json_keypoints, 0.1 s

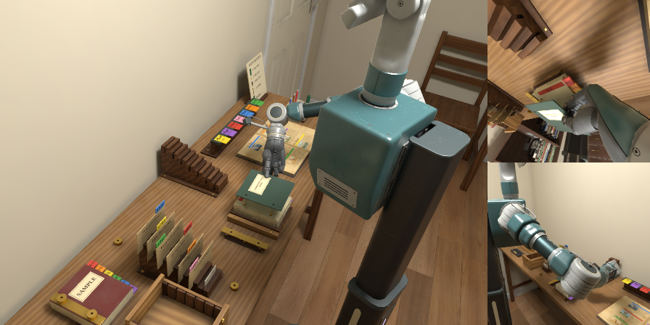R 368 -89 111, -62 78 -8, 0 -10 -100, 0, tips 15 39 124, 24 53 125, 6 53 125, -10 43 56, -22 42 51. Base. Camera -276 758 955, 53 -60 -60, -70 -71 9
{"arm": {"points": [442.7, -182.6, 121.0, 368.2, -88.0, 121.2, 368.3, -90.0, 101.3], "thumb": [15.0, 39.5, 124.0], "index": [23.5, 52.9, 124.9], "middle": [5.8, 53.1, 124.8], "ring": [-9.9, 43.2, 56.1], "little": [-21.8, 41.7, 50.8]}, "base": [0.0, 0.0, 0.000]}

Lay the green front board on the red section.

{"arm": {"points": [443.6, -182.4, 119.7, 368.9, -88.0, 119.7, 369.1, -90.0, 99.8], "thumb": [17.5, 52.4, 119.1], "index": [22.7, 48.3, 123.4], "middle": [5.6, 48.7, 123.0], "ring": [-10.0, 43.5, 56.0], "little": [-21.4, 41.7, 50.7]}}
